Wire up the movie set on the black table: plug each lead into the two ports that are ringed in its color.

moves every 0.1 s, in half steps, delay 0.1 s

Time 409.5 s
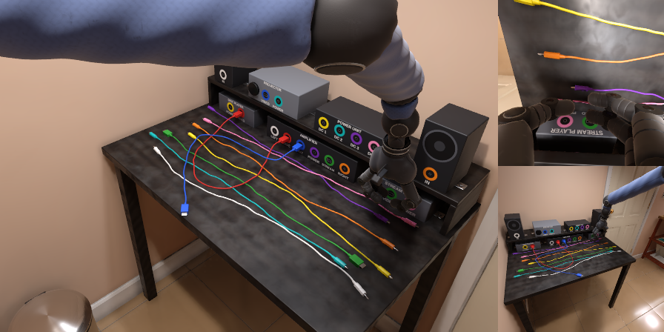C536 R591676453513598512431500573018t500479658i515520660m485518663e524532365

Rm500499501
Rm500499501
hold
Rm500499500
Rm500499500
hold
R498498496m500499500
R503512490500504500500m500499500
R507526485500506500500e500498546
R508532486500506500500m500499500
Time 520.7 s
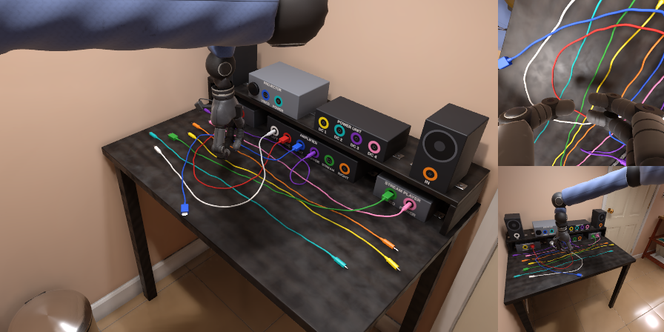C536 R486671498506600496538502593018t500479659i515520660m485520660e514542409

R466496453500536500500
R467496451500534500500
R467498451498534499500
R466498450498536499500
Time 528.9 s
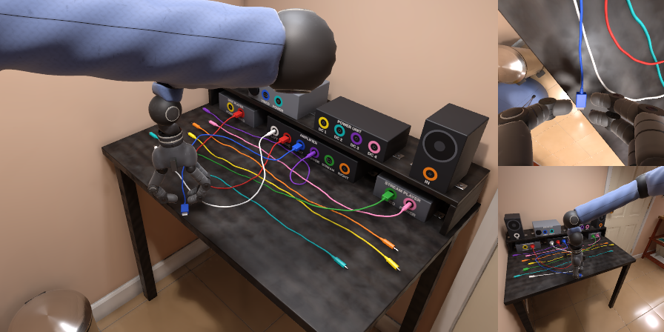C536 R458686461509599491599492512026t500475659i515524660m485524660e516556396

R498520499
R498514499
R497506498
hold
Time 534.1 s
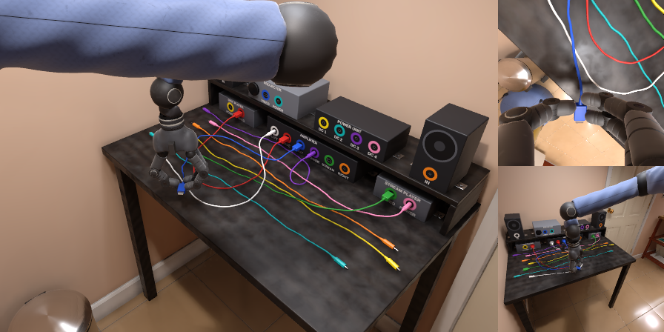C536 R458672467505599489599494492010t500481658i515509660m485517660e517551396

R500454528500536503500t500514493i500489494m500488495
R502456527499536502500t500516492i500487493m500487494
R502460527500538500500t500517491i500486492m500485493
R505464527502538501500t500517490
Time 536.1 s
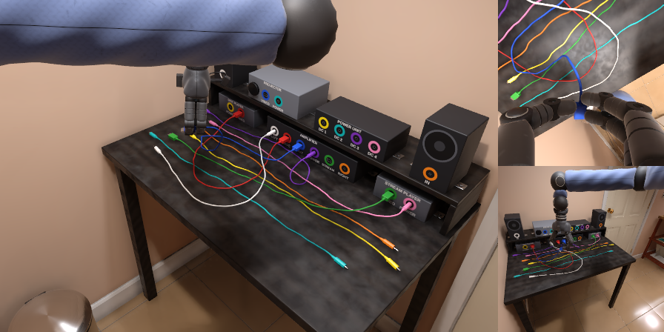C536 R465647493490599495508496400009t500481659i515509661m485516660e516546400

R505482519502536501500e501482506
R505482519500536500500
R505484519500538500500
R508484519500538500500
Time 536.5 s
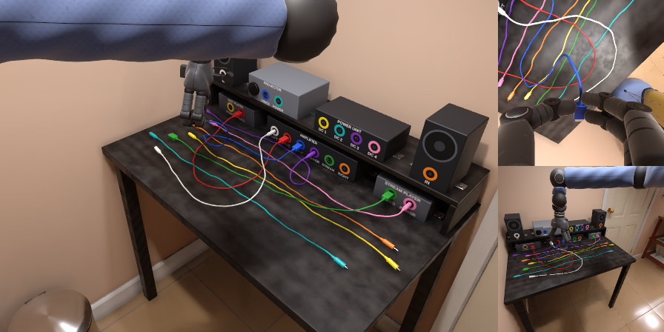C536 R467644498489599498480496402009t500481659i515509661m485516660e516544401

R508486519501538498500
R508488519501536498500
R509490520500536500500
R511490519502538501500
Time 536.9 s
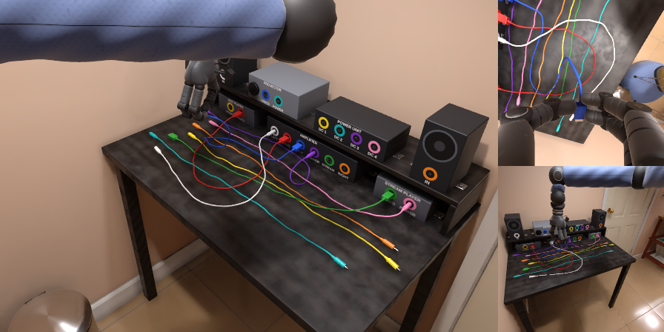C536 R469642504490599502449496414009t500481659i515509661m485516660e516545402

R512492520503538500500
R514494518501538498500
R514496518500536500500
R512496520500536500500
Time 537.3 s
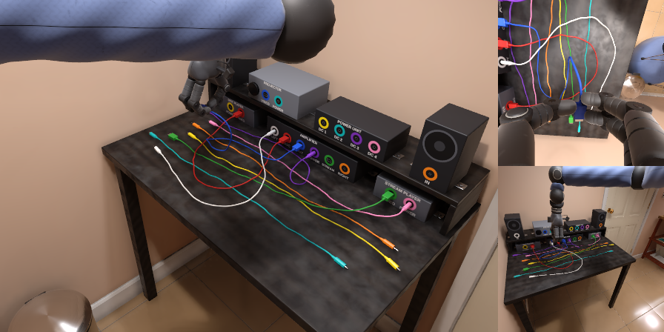C536 R472641508490599505429496430009t500481659i515509661m485516660e515545403

R512494520500538500500
R512494520500538500500e496500512
R512496520501536498500e497492510
R512494520501536498500e497494510
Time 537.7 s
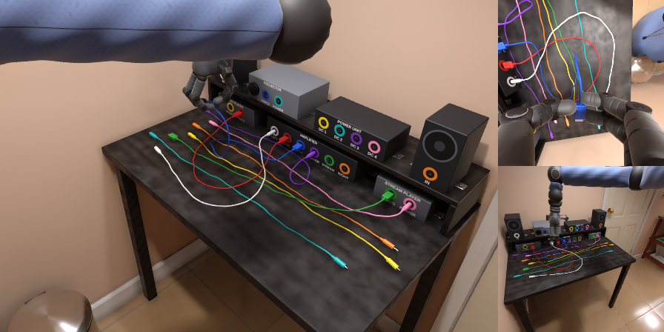C536 R475641513491599507412496453009t500481659i515509661m485516660e515546405

R514494518500538500500
R514494518502538501500
R514496518503538500500
R512496517501536498500
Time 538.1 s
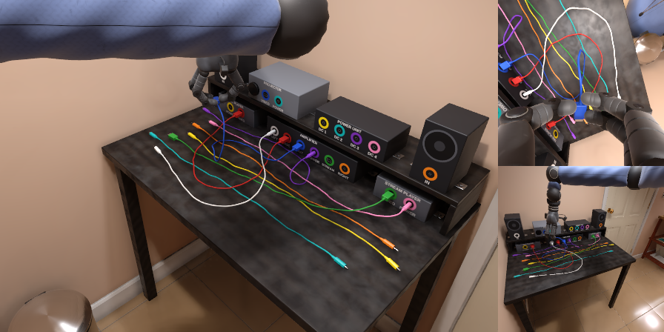C536 R479641519494599510402495483009t500481659i515509661m485516660e514545407

R512496520500536500500e492500519
R511494519500536500500e494494518
R504494511500522500500
hold
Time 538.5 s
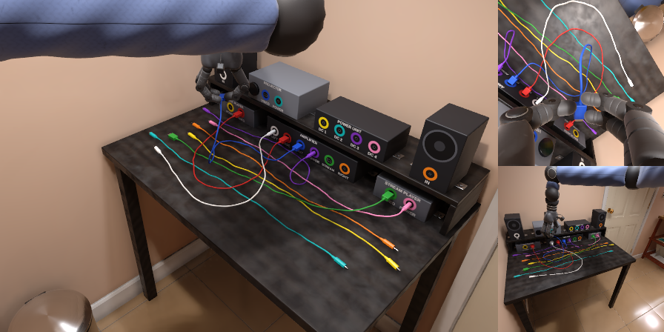C536 R482640523496599511401495510009t500481659i515509661m485516660e513545410

R500496497t500517490i500486492
Rt500513493i500489494m500489495
hold
R498496499501502498500
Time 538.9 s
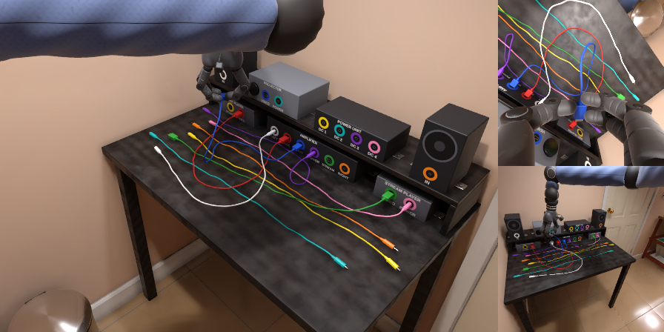C536 R482640523496599511401495511009t500482659i515509661m485516661e513545410

R505496509500516500500
R514496521502530501500e491506521
R522498527502536501500e491500521
R528500532502538501500t500515491i500487492m500487493e488502528
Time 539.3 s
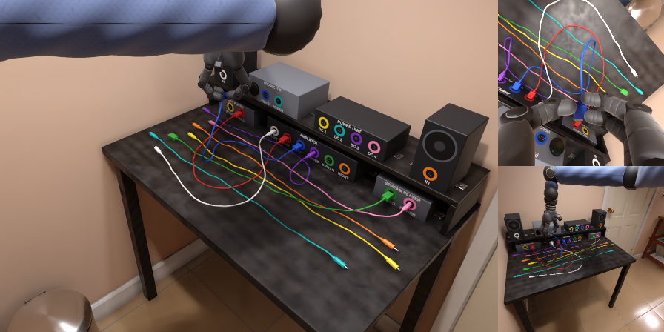C536 R485641527498599511403495526009t500482659i515509661m485516661e511545413

R534502537500538503500t500517491i500486492m500486493e484508533
R539506544500538503500t500518489i500485491m500485492e481506536
R547512550502538501500i500484491e478502544
R550518552502536501500m500484492
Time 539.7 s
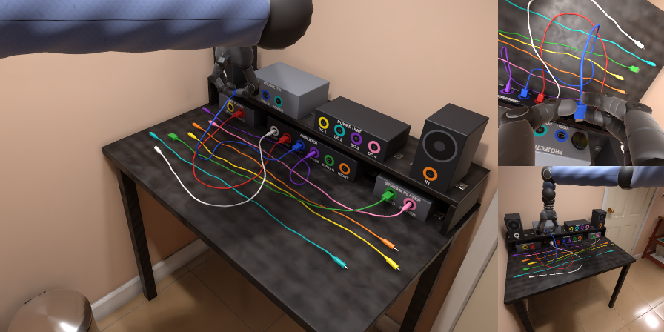C536 R493643536499599512415493552008t500482659i515509661m485517661e508545421

R546530544502530501500
R537542534503522500500
R521536519
R506526505501504498500
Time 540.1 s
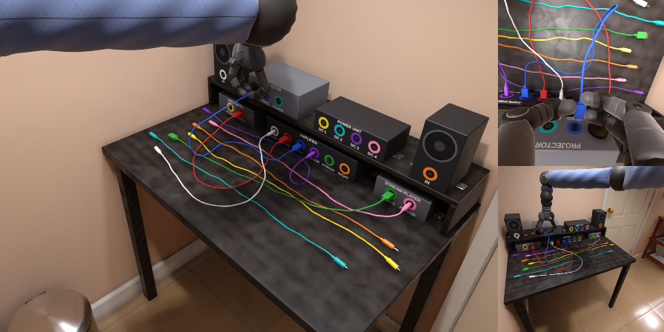C536 R503651546499599512428491568008t500482660i515509661m485516661e503549428

R500514497t500517490i500485491m500485492
R497504498t500514492i500488493m500488494
R498498499
hold
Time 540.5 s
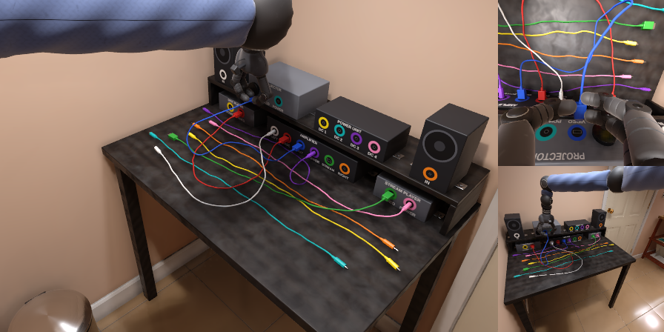C536 R504654546500599512428491569008t500482660i515509661m485516661e503550428

hold
hold
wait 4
R504494501503498500500
R509492505504498501500
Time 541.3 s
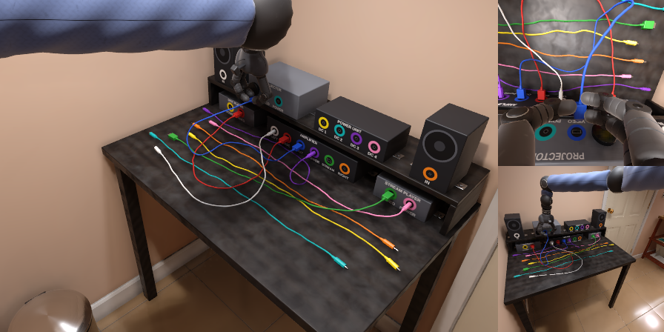C536 R504654547500599513428491569008t500482660i515509661m485516661e503550428

R512492507506498502500
R512492507507496501500
R513492506507496501500
R512492504
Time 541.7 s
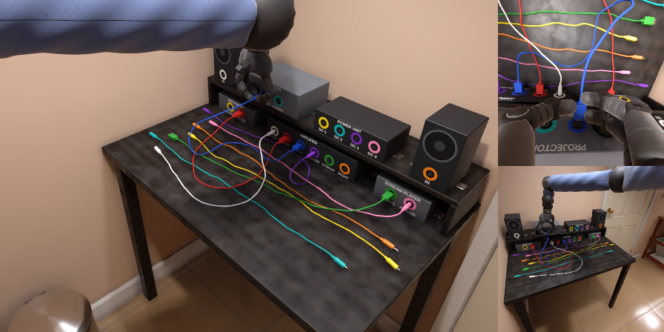C536 R507653549498598517426487566008t500482660i515509661m485516661e504550426

R508496503
R500500503502500501500
R500502500
R501500498
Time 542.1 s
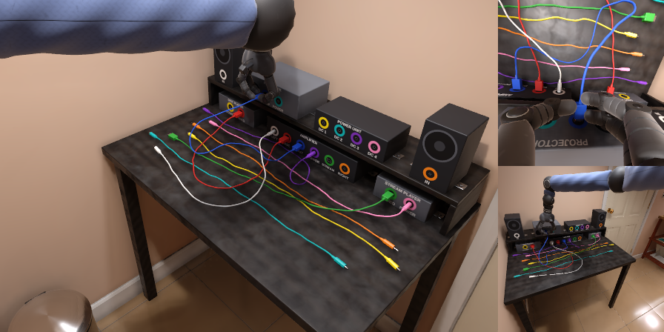C536 R508653550498598518426486566008t500482660i515509661m485516661e504550427

R501498498
R500500500
R500500500t500515491i500487492m500487493
R502498501t500517490i500486491m500486492
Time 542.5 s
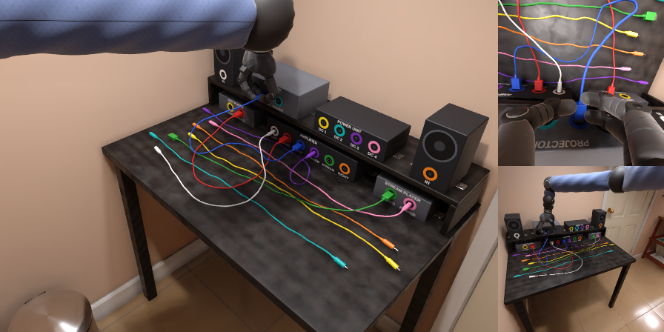C536 R509654550498598518426486566008t500482660i515509662m485516661e504550427

R502496501t500518489i500484490m500484491
R503494502t500519488
hold
hold
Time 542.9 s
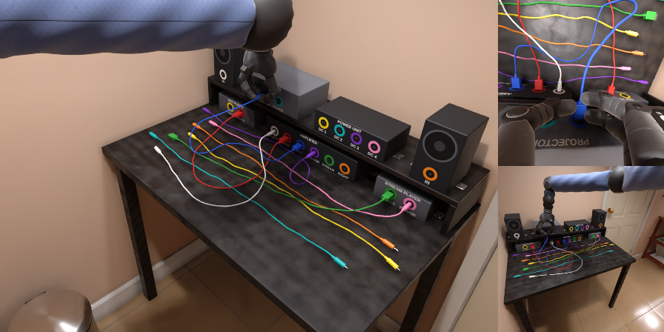C536 R509654551498598518426486566008t500482660i515509662m485516661e503550428

hold
R503496502t500524484i500479486m500479488
R506496505501498498500t500526482i500478485m500478487
R509496507501496498500
R511498509500496500500i500477485m500477487
R513498510500496500500
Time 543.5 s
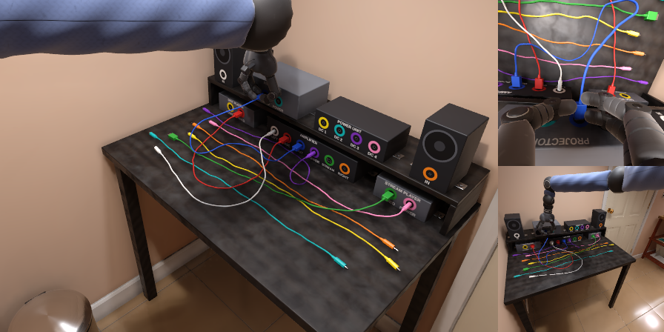C536 R510654551497598518425486564008t500482660i515509662m485516661e503551428

R514498511
R511498511
R514496511
R516498512
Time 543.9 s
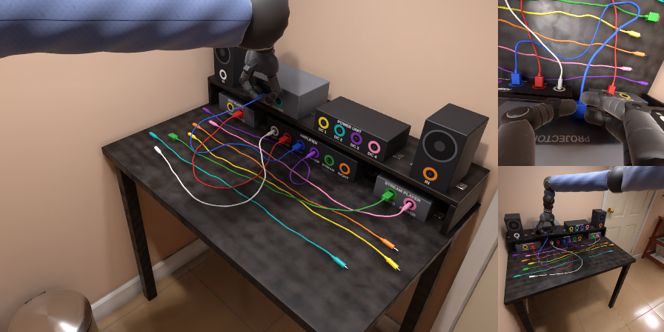C536 R510654552497598518424486563008t500482660i515509662m485516661e502551430

hold
R513496510
R509498507
R506498502
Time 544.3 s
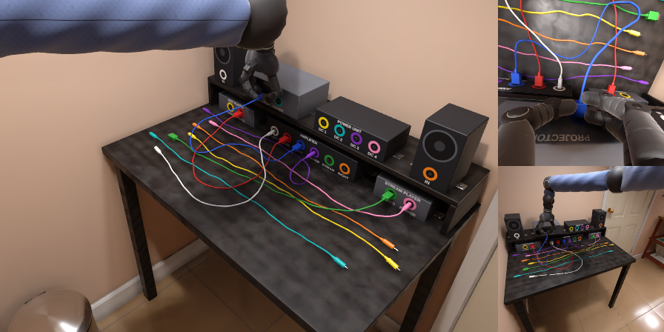C536 R511654552497598518424486563008t500482660i515509663m485516661e502551430

R503498500
R501498498
hold
hold
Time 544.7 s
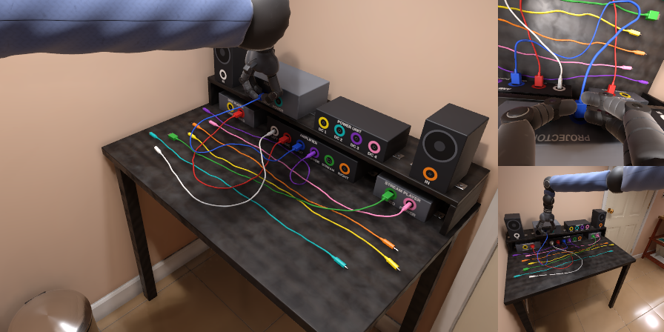C536 R511654552497598518424486564008t500482660i515509663m485516661e502551429

R498494496
hold
R498494496500500500500
hold
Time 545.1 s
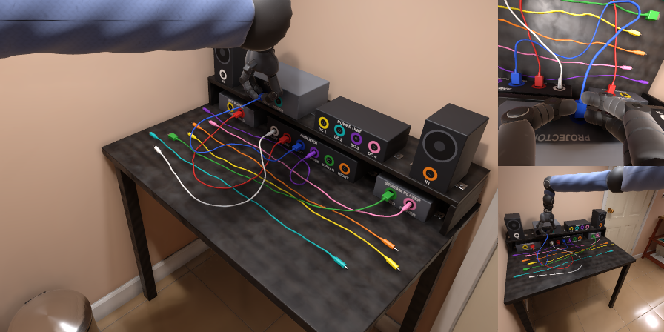C536 R511654552497598518424486564008t500482660i515509663m485516661e503550428

hold
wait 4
Rt500518488i500486489m500485491
Rt500504495i500503495m500498496
Rt500494499i500513497m500506498
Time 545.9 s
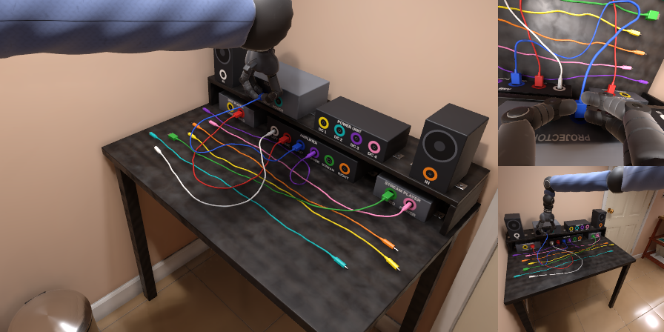C536 R511654552497598519424486564008t500482660i515510663m485516661e503550428

Rt500492500i500515498m500507499
Rt500491501m500507500
Rt500496500i500505500m500503500
Ri500501500m500501500
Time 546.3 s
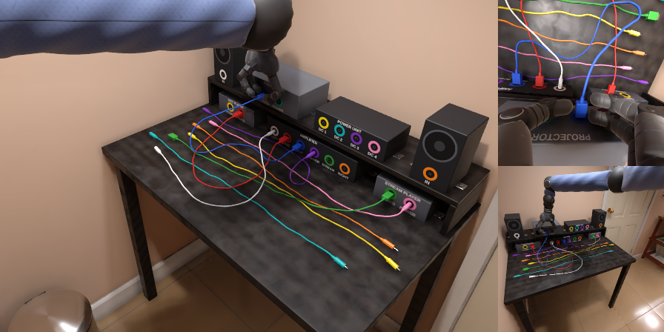C536 R511653551497598518424486564027t500474659i515524660m485524660e503550428

R495492496t500501500i500499500
R492478494500498500500
R484464488500494500500
R461454482498486499500
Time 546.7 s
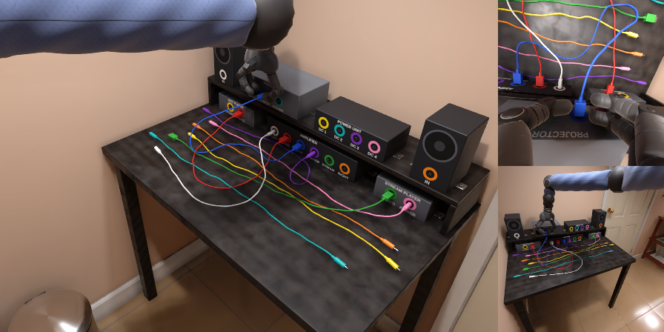C536 R509650551497598518423486562026t500475659i515524660m485524660e504549427

R441456478498476499500
R432470482498468499500
R433486488497464498500
R437494493497464498500
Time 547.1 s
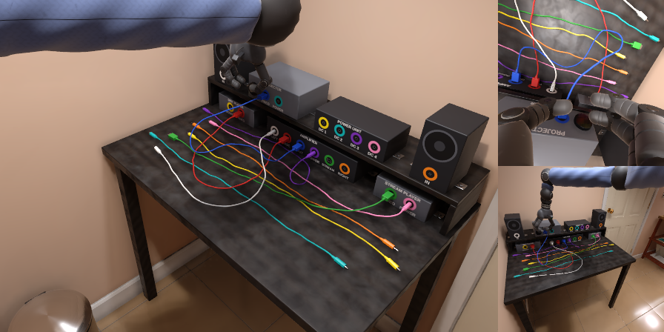C536 R496644547495599517411488543026t500475659i515523660m485524660e505547425

R440496498497464498500
R445494502498464499500
R446494503498464499500
R449496503498464499500e484490530
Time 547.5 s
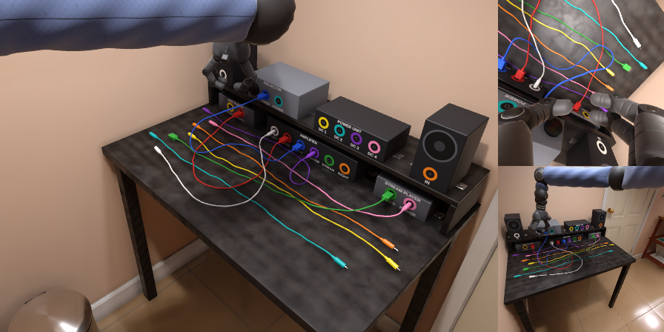C536 R484643548493599514402491518026t500475659i515523660m485524660e503548429

R449498503500464497500e484484533
R449500503500464497500e482492532
R445504502500464497500e481494534
R446508501500464497500e482494529
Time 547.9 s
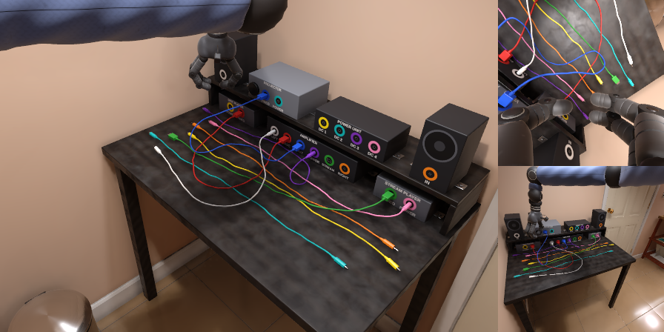C536 R472645549492599511401493490026t500475659i515523660m485524660e500544434

R446510501500464497500e482498526
R444514499501464496500
R441518497501466496500
R441520497500466497500
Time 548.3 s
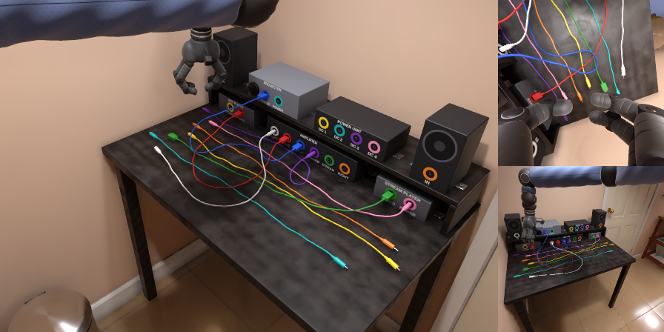C536 R462648549492599509406496466026t500475659i515523660m485524660e498544438

R441526497501464498500
R443534498501464498500
R444544497502464497500
R443558498502464497500
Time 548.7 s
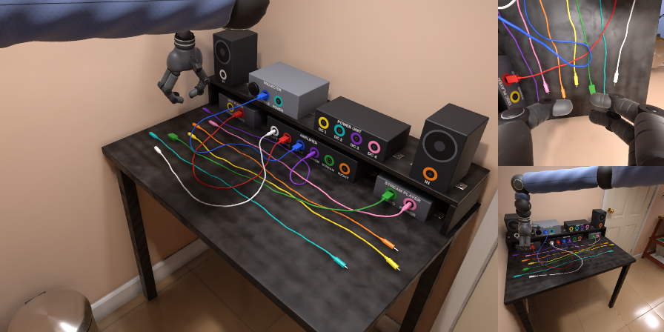C536 R448657549492599507421498439026t500475659i515523660m485524660e493548444

R446572498501468498500
R451576497501474498500
R467566497501480498500e475524521
R480546497503488500500e484518513
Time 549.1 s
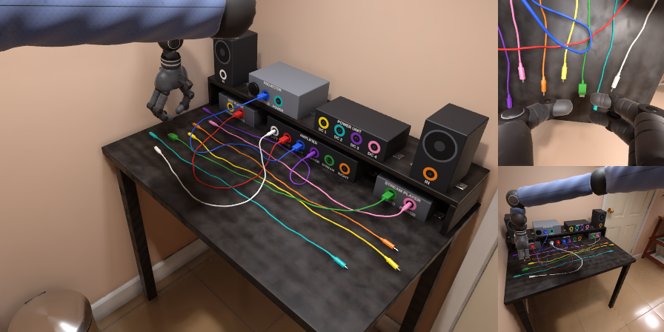C536 R438673549492600506435499424026t500475659i515523660m485524660e487554449

R491526498503494500500
R498512496
hold
hold
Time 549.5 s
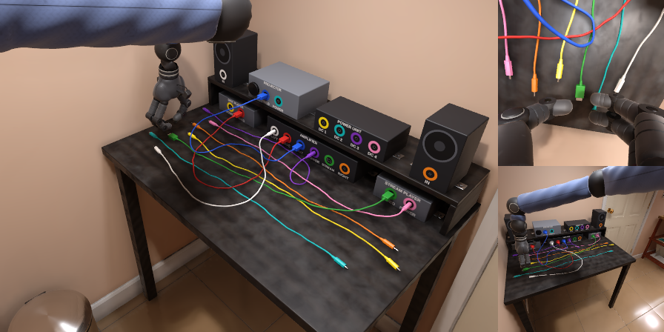C536 R437677549492599506437500422026t500475659i515523660m485524660e486556449

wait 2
R503508492501504498500
R510524490
R511538489503506500500
R510544490503506500500
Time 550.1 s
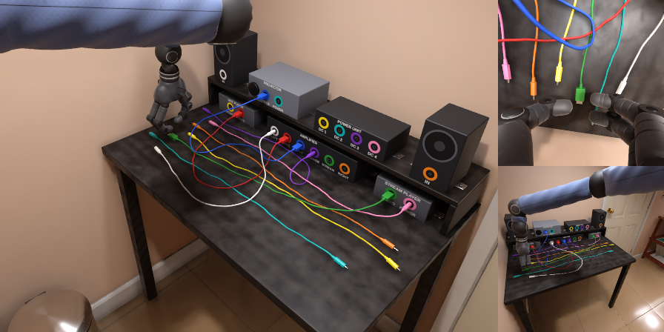C536 R438680548493599507436501423026t500475659i515523660m485524660e487557449

R508538493
R504528495501502498500
R500518497
R497512498
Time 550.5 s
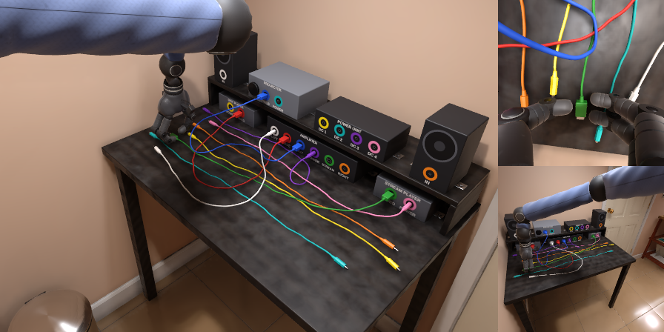C536 R440690547493599508433502425026t500475659i515523660m485524660e486561448

R497506498
hold
hold
hold
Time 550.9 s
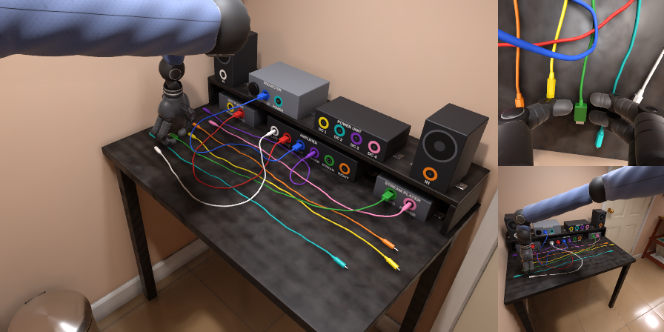C536 R440691547493599508433502425026t500475659i515523659m485524660e486562448

Ri500501501
hold
hold
Rt500505500i500496501m500495500
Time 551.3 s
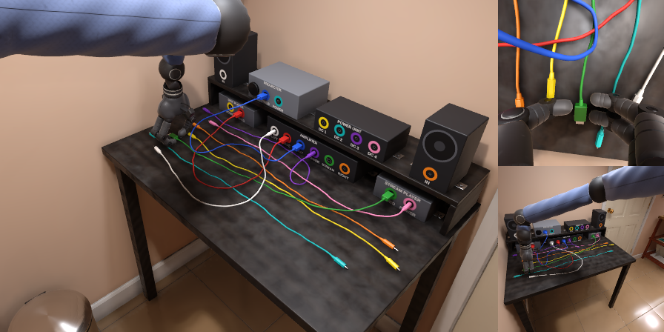C536 R440691547494599508433502425026t500475659i515523659m485524660e486562448

hold
Ri500496501m500495500
Rt500503500i500495500m500495500
Rt500498500m500501500
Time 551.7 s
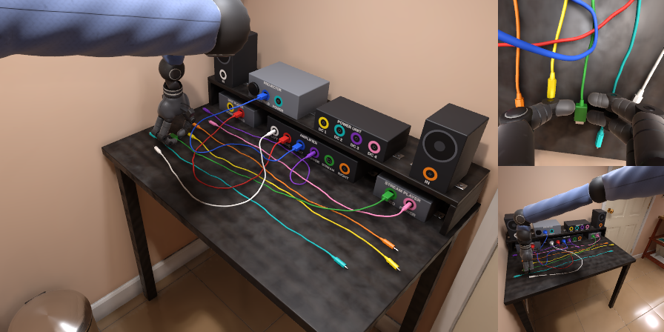C536 R440691547494599508433502425018t500480659i515520660m485520660e486562448

Ri500496501m500501500
Ri500496501
Ri500496501
Ri500496501
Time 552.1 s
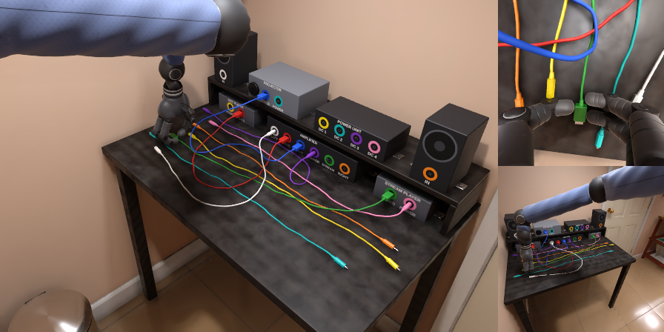C536 R440691547493599508433502425017t500478659i515514660m485520660e486562448

Ri500495500
Ri500495500
Rt500504498i500499499m500498499
Rt500511495i500495497m500492497
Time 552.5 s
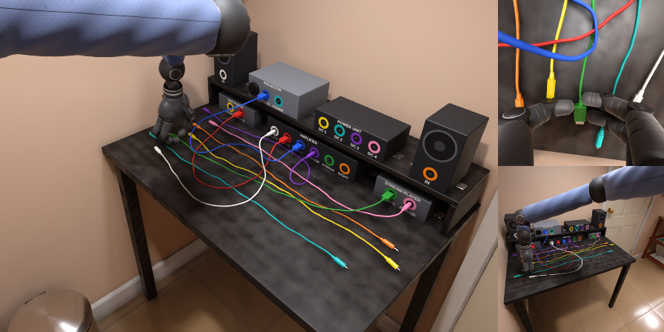C536 R440691547493599508433502425014t500478659i515509660m485520660e486562448

Rt500516492i500491494m500488494
R500492497t500512495i500492496m500490496
R498486499
R498478499i500491496m500490496
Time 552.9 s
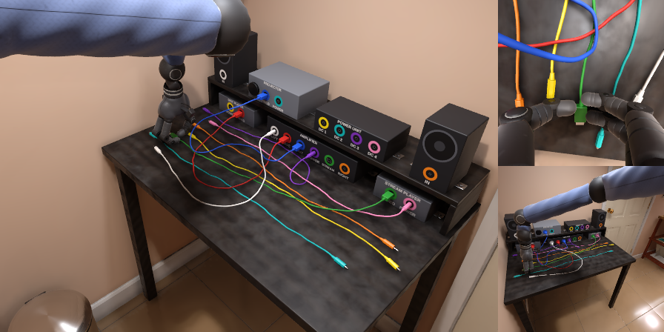C536 R440691547493599508433502425010t500482658i515509659m485518660e486562448

R497470498t500511494m500489495
R497468498
R497470498
R498478499
